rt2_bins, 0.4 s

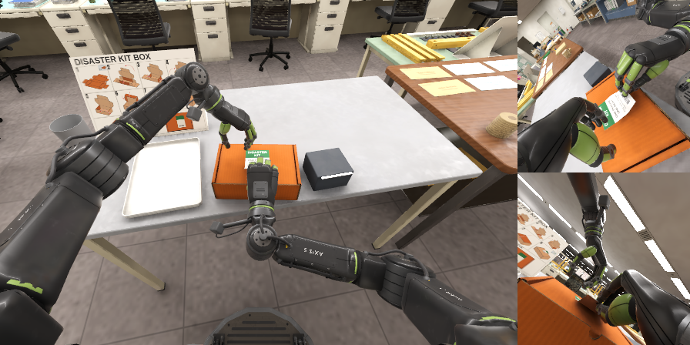R 505 5 894, 85 -4 -52, 52 2 85, 0, tips 15 42 124, 22 52 125, 4 53 125, -12 48 121, -28 49 110. L 589 66 907, 0 5 -100, -1 100 5, 40, tips 15 -19 124, 21 -74 126, 4 -74 125, -13 -74 122, -28 -77 109. Base. Head 0 50. Camera 100 1 1363, 64 0 -77, 0 -100 0

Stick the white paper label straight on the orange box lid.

0 128 128 128 128 128 128 255 128 128 128 128 128 128 128 128 128 128 128 128 128 128 128 126 104 106 128 128 128 149 128 128 128 128 128 128 128 128 128 128 128 128 128 128 128 128 128 128 128 128
